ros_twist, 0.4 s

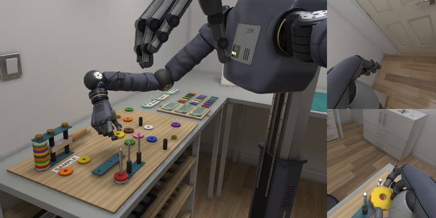R 500 -88 1000, -45 15 -88, 32 95 0, 26, tips 16 19 107, 16 75 107, 6 45 63, -10 42 56, -22 42 51. L 480 414 1362, 0 0 -100, -100 0 0, 96, tips 15 12 123, 21 -106 124, 4 -106 125, -13 -107 122, -28 -104 102. Camera 623 767 1423, -29 -89 -35, -96 29 4

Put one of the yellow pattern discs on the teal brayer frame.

right_twist: {linear: {x: 0.002, y: 0.105, z: 0.011}, angular: {x: 0.00, y: -0.01, z: 0.24}}
right_gripper: {position: 0.011}
right_thumb: {thumb_x: 0.000, thumb_y: 0.000, thumb_z: 0.000}
right_index: {index_x: 0.000, index_y: 0.000, index_z: 0.000}
right_middle: {middle_x: 0.000, middle_y: 0.000, middle_z: 0.000}
right_ring: {ring_x: 0.000, ring_y: 0.000, ring_z: 0.000}
right_little: {little_x: 0.000, little_y: 0.000, little_z: 0.000}
left_twist: {linear: {x: 0.000, y: 0.000, z: 0.000}, angular: {x: 0.00, y: 0.00, z: 0.00}}
left_gripper: {position: 0.096}
left_thumb: {thumb_x: 0.000, thumb_y: 0.000, thumb_z: 0.000}
left_index: {index_x: 0.000, index_y: 0.000, index_z: 0.000}
left_middle: {middle_x: 0.000, middle_y: 0.000, middle_z: 0.000}
left_ring: {ring_x: 0.000, ring_y: 0.000, ring_z: 0.000}
left_little: {little_x: 0.000, little_y: 0.000, little_z: 0.000}
